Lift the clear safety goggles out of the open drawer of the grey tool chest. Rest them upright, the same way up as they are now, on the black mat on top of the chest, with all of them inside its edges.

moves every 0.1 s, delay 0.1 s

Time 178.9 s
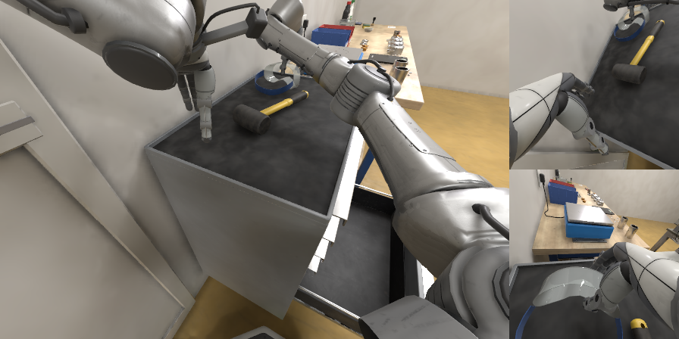C543 R534563457483594530586500550062t512511634i525589635m507589635r489589632e557543351 L476549338500600500531500405104t509510633i525388635m506387635r489387631e420461260

hold
hold
R500496498
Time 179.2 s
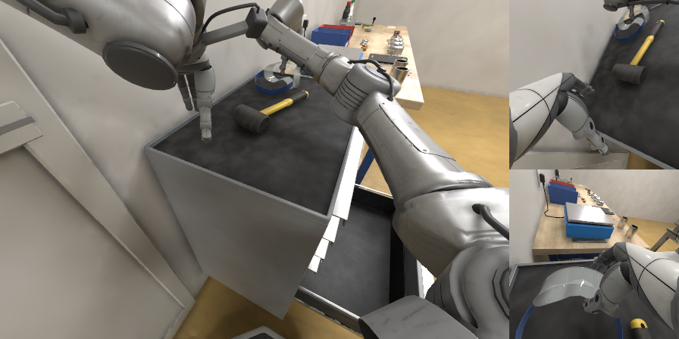C543 R534562457483594530586500550064t512510634i525591635m507591635r489591632e557543351 L476549338500600500531500405104t509510633i525388635m506387635r489387631e420461260

R500489498
R499480498
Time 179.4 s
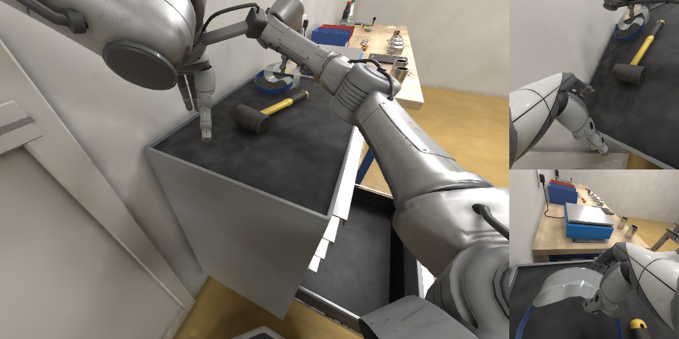C543 R534562457483594530586500550064t512510634i525591635m507591635r489591632e557543351 L476549338500600500531500405104t509510633i525388635m506387635r489387631e420461260

R499472497
R499466494
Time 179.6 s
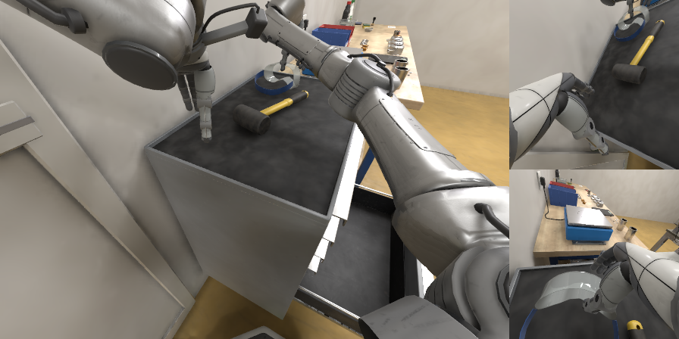C543 R534557457483594529586500550064t512510634i525591635m507591635r489591632e555541351 L476549338500600500531500405104t509510633i525388635m506387635r489387631e420461260

R500462488
R501462482e506482497
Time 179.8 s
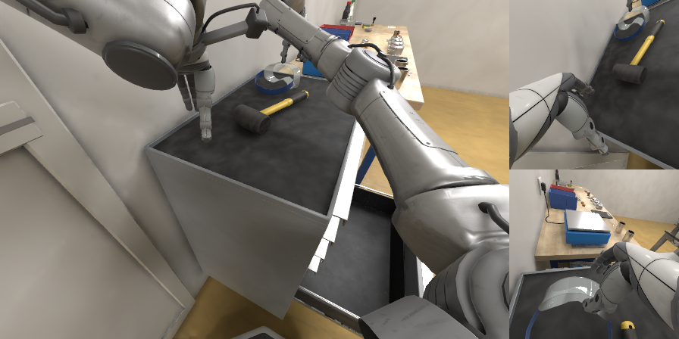C543 R534550456483594529586500550064t512510634i525591635m507591635r489591632e553537351 L476549338500600500531500405104t509510633i525388635m506387635r489387631e421461260

R503467476e518487497
R503474474
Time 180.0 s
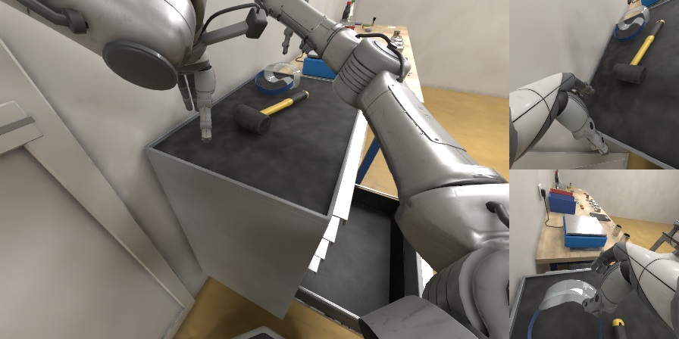C543 R535542452483594530586500550064t512510634i525591635m507591635r489591631e555533350 L476549338500600500531500405104t509510633i525388635m506387635r489387631e421461260

R502479475
R501483477
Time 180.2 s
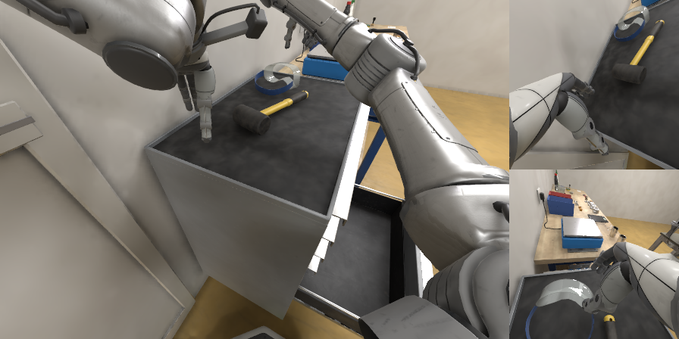C543 R535537447483594530587499550064t512510634i525591635m507591635r489591631e561531350 L476549338500600500531500405104t509510633i525388635m506387635r489387631e420461260

R501486480
R501489484
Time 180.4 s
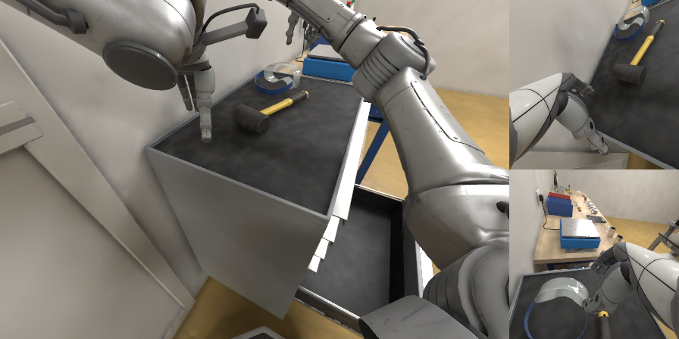C543 R536533442483594530587499550064t512510634i525591635m507591635r489591631e564531349 L476549338500600500531500405104t509510633i525388635m506387635r489387631e420461260

R500494491
hold
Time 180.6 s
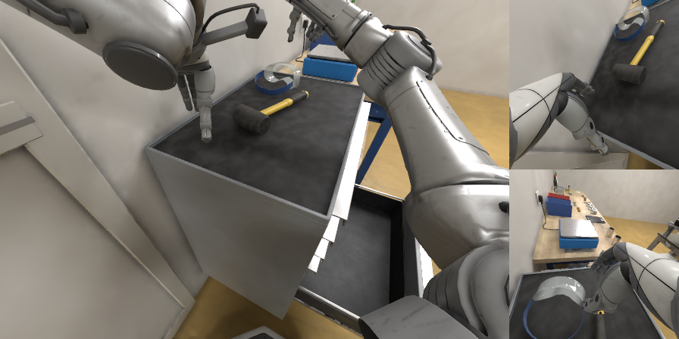C543 R536531440483594530586499550064t512510634i525591635m507591635r489591631e566530349 L476549338500600500531500405104t509510633i525388635m506387635r489387631e420462260

hold
hold
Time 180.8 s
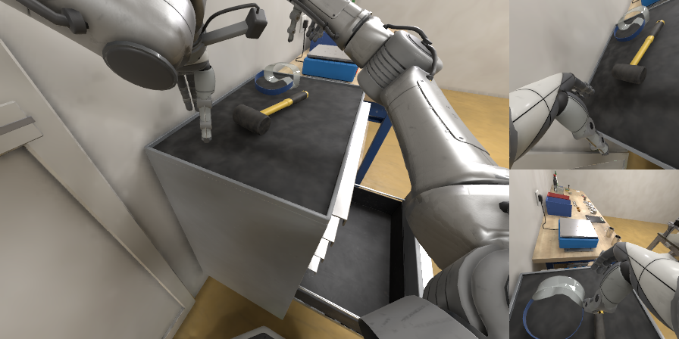C543 R536531440483594530586500550064t512510634i525591635m507591635r489591631e567530349 L476549338500600500531500405104t509510633i525388635m506387635r489387631e420462260

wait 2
R498499497
hold
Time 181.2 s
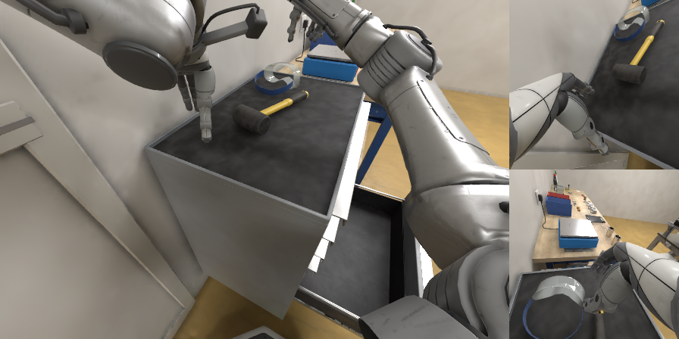C543 R536531440483594530586500550064t512510634i525591635m507591635r489591631e567530349 L476549338500600500531500405104t509510633i525388635m506387635r489387631e420461260

R499499498
hold
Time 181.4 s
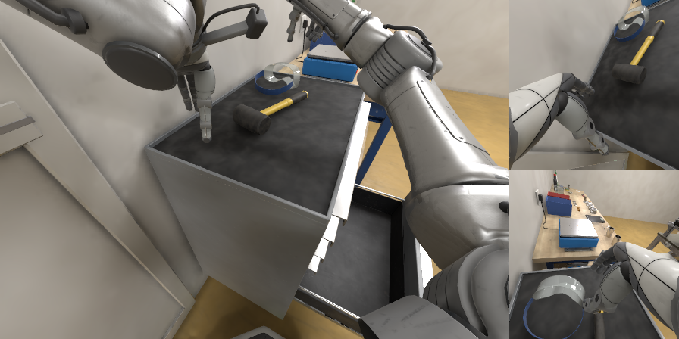C543 R536531439483594530586500550064t512510634i525591635m507591635r489591631e567530349 L476549338500600500531500405104t509510633i525388635m506387635r489387631e420461260

hold
hold
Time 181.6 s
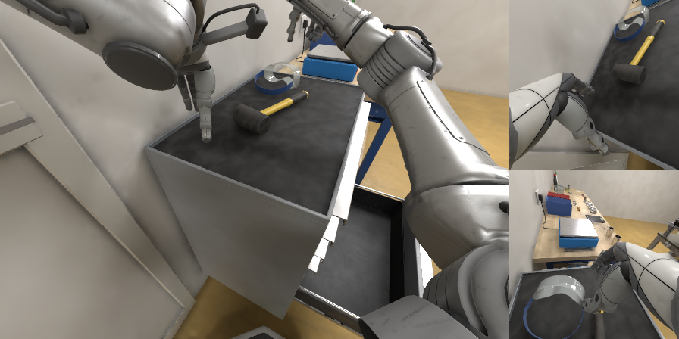C543 R536531439483594530586500550064t512510634i525591635m507591635r489591631e567530349 L476549338500600500531500405104t509510633i525388635m506387635r489387631e420461260

hold
hold
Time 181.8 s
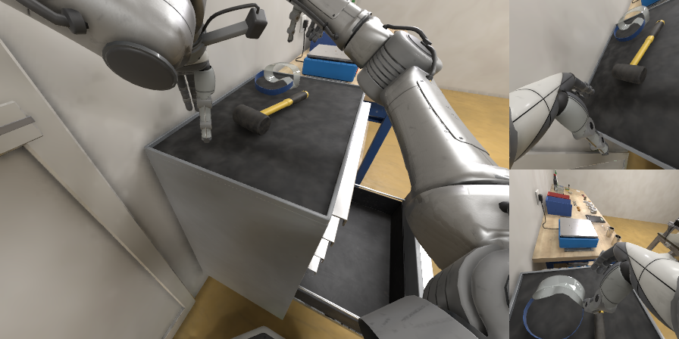C543 R536531439483594530586500550064t512510634i525591635m507591635r489591631e567530349 L476549338500600500531500405104t509510633i525388635m506387635r489387631e420461260

hold
hold
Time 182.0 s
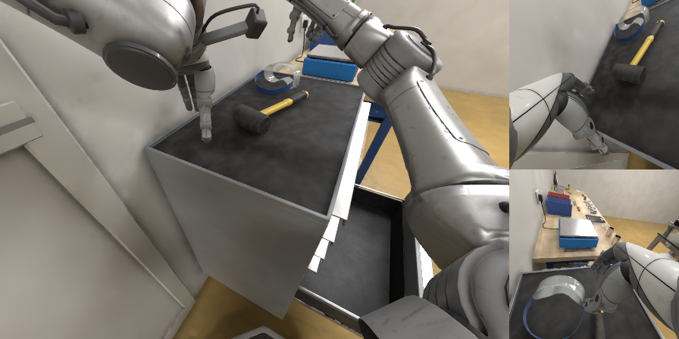C543 R536531439483594530586500550064t512510634i525591635m507591635r489591631e567530349 L476549338500600500531500405104t509510633i525388635m506387635r489387631e420461260

done
